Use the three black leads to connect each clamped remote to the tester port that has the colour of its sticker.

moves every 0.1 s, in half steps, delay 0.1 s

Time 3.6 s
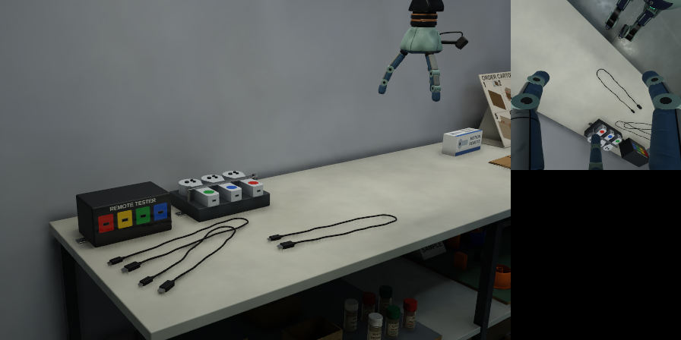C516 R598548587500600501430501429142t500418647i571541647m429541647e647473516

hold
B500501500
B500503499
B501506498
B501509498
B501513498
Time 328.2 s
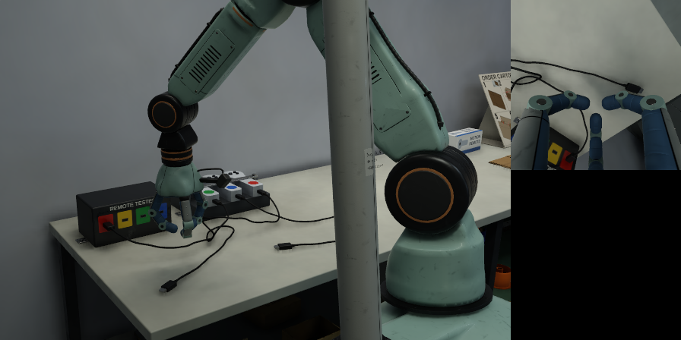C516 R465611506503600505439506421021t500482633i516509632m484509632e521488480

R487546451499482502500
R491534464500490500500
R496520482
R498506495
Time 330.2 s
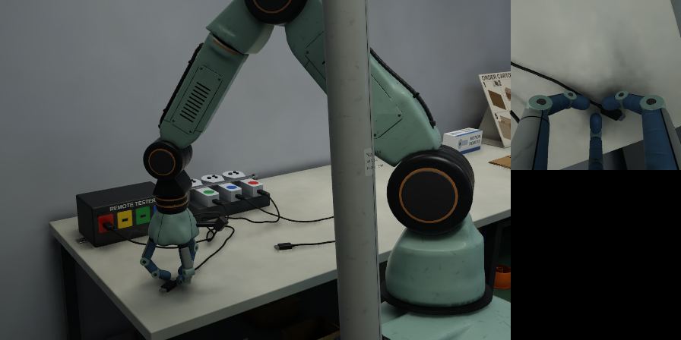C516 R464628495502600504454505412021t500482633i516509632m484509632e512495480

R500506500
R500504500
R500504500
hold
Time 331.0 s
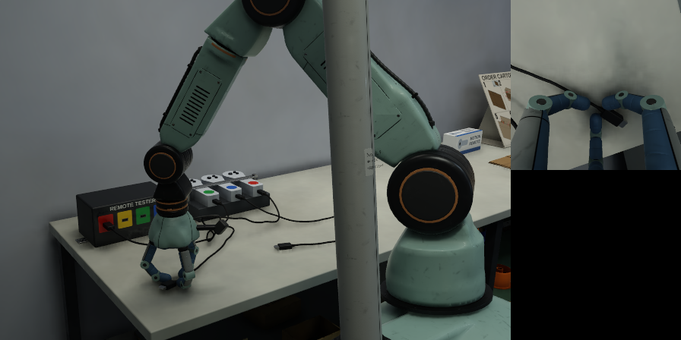C516 R464630495502600504453505412020t500482632i516509632m484509632e511496480

hold
hold
hold
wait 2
Rt500504500i496498500m504498500
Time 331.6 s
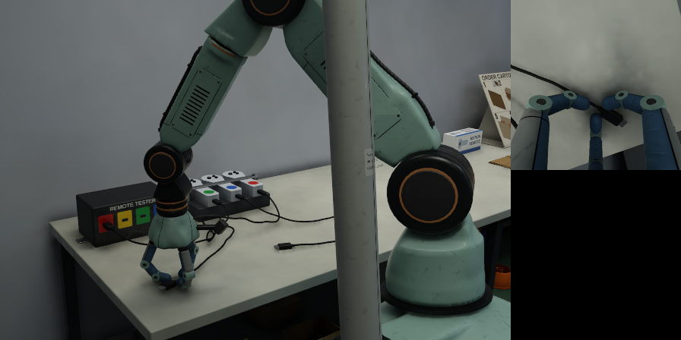C516 R464630495502600504454505412021t500482632i516509632m484509632e511496480

hold
Rt500504500
Rt500504500i496498500m504498500
Ri496498500m504498500
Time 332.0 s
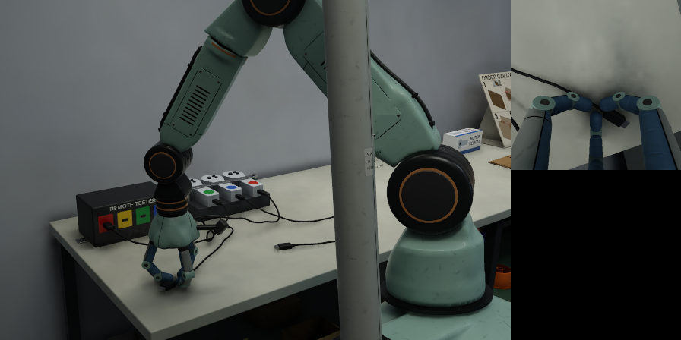C516 R464630495502600504453505412013t500486632i512507632m487507632e511496480

Rt500504500i496498500m504498500
Rt500504500i496498500m504497500
Ri496498500m504497500
Rt500504501i496498500m504497500
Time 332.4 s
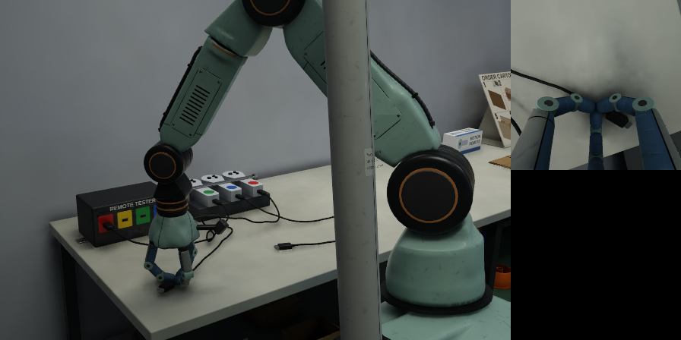C516 R464630495502600504454505412002t500491632i508505632m492505632e511496480

Rt500504501i496497500m504498500
Rt500499500i495497499m505497499
Ri499499499m506497499
Rt500506496i492495493m508496493
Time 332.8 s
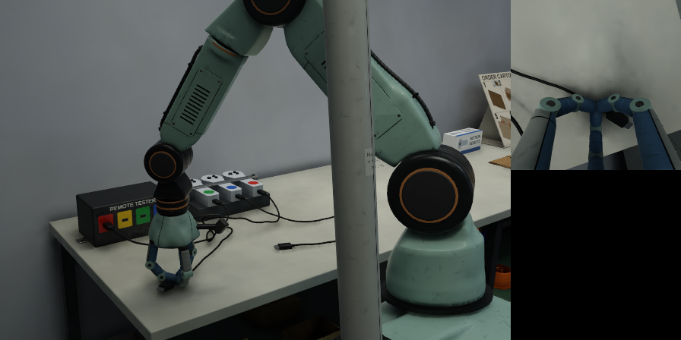C516 R464629495502600504454505412000t500491633i507504635m493503635e511495480

Rt500516489i480489481m519490481
Rt500523481i471485466m527485466
Rt500524477i470484461m529484461
Ri470484462m530485462
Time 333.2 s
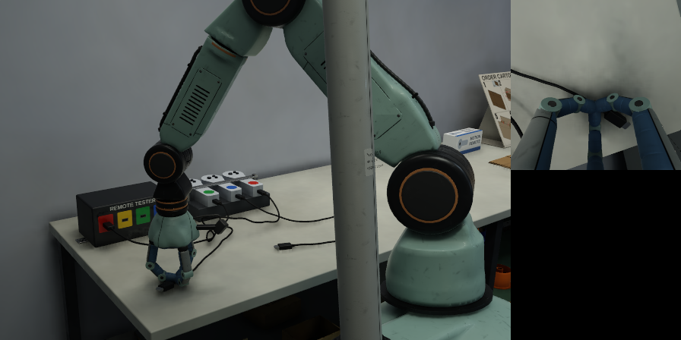C516 R464629495502600504454505412000t500494632i507502633m493502633e511496480

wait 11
R500500500
R500496500
R500492500
R500488500i470484462
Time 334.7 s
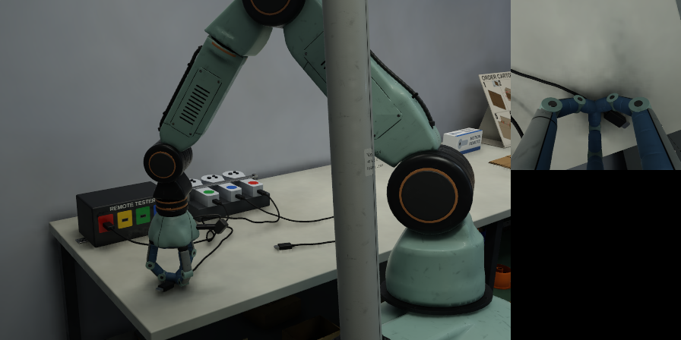C516 R464629495502600504454505412000t500494632i507502633m493502633e511495480

R500484500
R500484500
R500486500t500523477
R500490500
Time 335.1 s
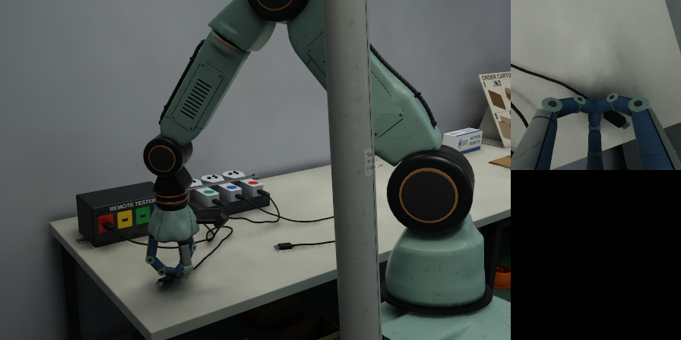C516 R464626495502600504453505412000t500494632i507502633m493502633e513494480

R500494500
hold
hold
hold
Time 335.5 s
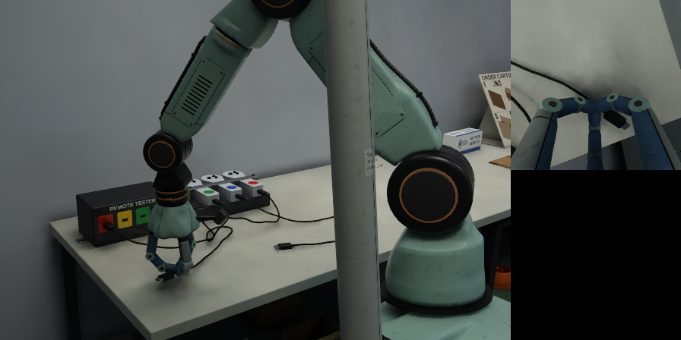C516 R464625495502600504454505412000t500494633i507502633m493502633e514493479

R501498503500508500500
R501496507500520500500
R501494512500530500500
R502492514500538500500
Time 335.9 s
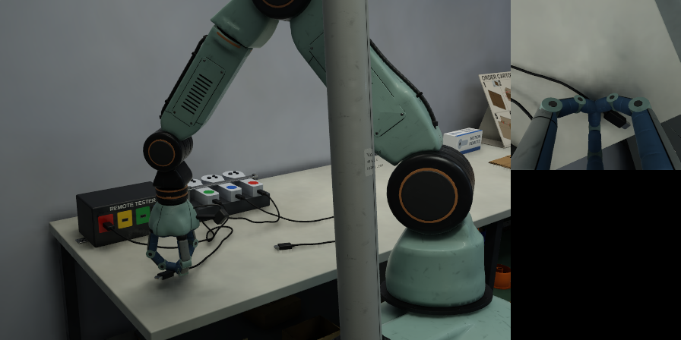C516 R464624496503600504445505417000t500494633i507502633m493502633e514493480

R503490517500546500500
R503488520500550500500
R503488521500550500500
R500488522501550498500
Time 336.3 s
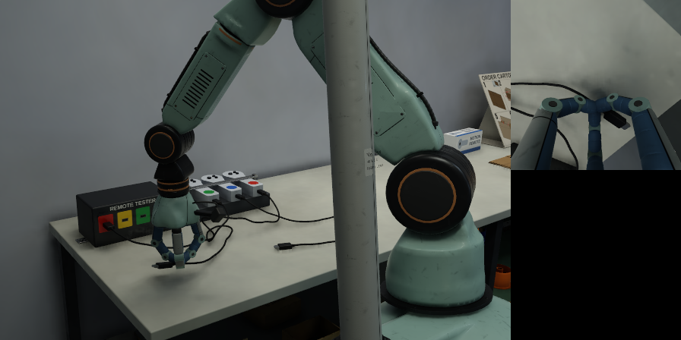C516 R465622500504600503420504441000t500494633i507502633m493502633e516492481

R499488524503552499500
R499488524503552499500
R496488525501552498500
R495490527502552496500
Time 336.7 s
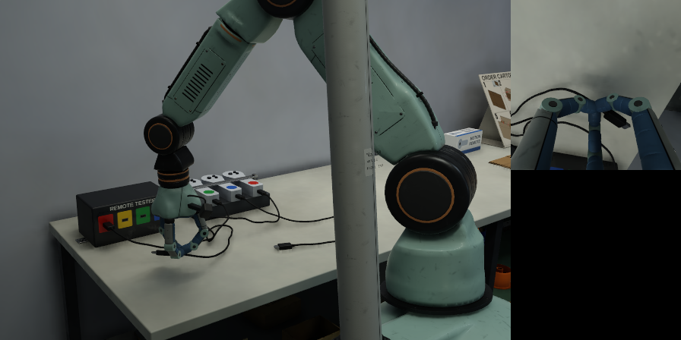C516 R465619505505600502403506477000t500494633i507502633m493502633e517492483

R494492526504550497500
R491492527504550497500
R490492529502550496500
R489492530502550496500
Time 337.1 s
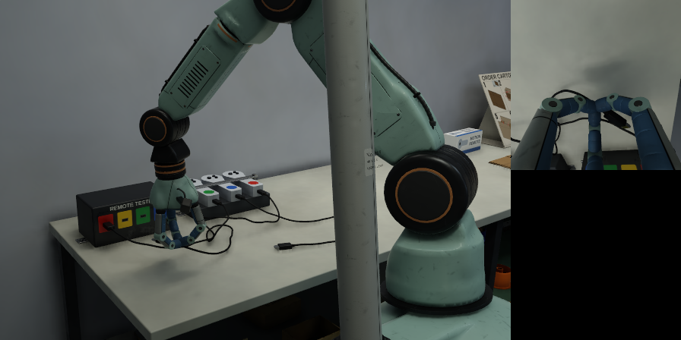C516 R463617511508600501402508516000t500494633i507502633m493502633e516494485

R486494533503552495500
R481496537503550495500
R472500551501550494500
R463502564501548494500
